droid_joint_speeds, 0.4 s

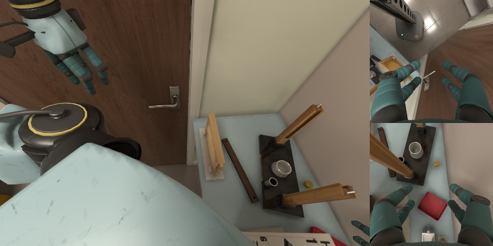R joints 81 103 -94 129 91 -53 73, 391 -338 1065, 35 29 -89, 65 -76 0, 69, tips 18 -43 131, 19 42 131, -19 43 131, -19 -43 131. L joints 74 140 -34 138 -46 108 108, 167 389 1291, 0 0 -100, -11 99 0, 41, tips 19 29 131, 19 -29 131, -19 -29 131, -19 29 131. Torso joints 832. Base. Camera 104 45 1519, 42 36 -84, 65 -76 0

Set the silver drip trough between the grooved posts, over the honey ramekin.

[-0.23, 0.43, -0.15, 0.07, -0.14, -0.02, -0.36, 0.38, 0.000, 0.000, 0.000, 0.000, 0.000, 0.000, 0.000, 0.000, 0.000, 0.000, 0.000, 0.000, 0.00, 0.00, 0.00, 0.00, 0.00, 0.00, 0.00, 0.63, 0.000, 0.000, 0.000, 0.000, 0.000, 0.000, 0.000, 0.000, 0.000, 0.000, 0.000, 0.000, 0.000, 0.000, 0.000, 0.000]
